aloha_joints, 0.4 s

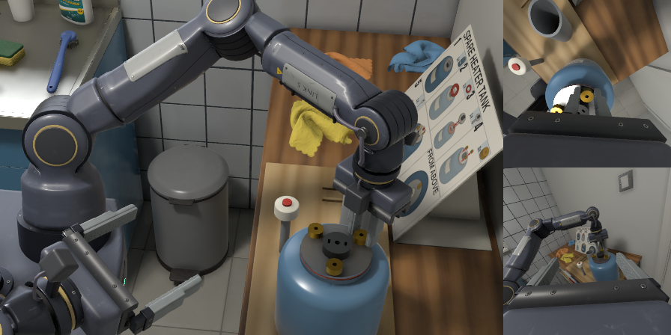R joints 5 -34 -12 143 67 56 81, 300 -138 1173, 63 77 -14, 74 -64 -21, 110. L joints 10 56 53 69 122 -88 91, 566 105 980, 0 0 -100, 75 -66 0, 25. Torso joints 503. Base. Camera 448 -664 1773, -6 75 -66, 100 10 2
[0.183, 0.973, 0.921, 1.203, 2.126, -1.537, 1.590, 0.23, 0.091, -0.600, -0.211, 2.491, 1.172, 0.972, 1.413, 1.00, 0.503, 0.000, 0.000, 0.000]

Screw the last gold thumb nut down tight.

[0.207, 1.023, 1.017, 1.197, 2.042, -1.588, 0.702, 0.19, 0.091, -0.600, -0.211, 2.491, 1.173, 0.972, 1.412, 1.00, 0.503, 0.000, 0.000, 0.000]
